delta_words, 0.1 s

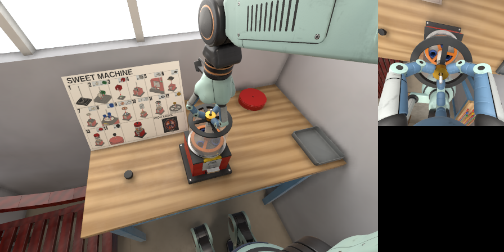R 61 362 313, 0 100 0, 99 0 -10, 22, tips 0 -20 132, 16 10 133, -16 9 132. Base. Camera 619, 0 79 62, 100 0 0

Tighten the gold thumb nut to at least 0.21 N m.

R left 2 up 2 cw 28 close 15t500505497i493494496m508495495 B500500500
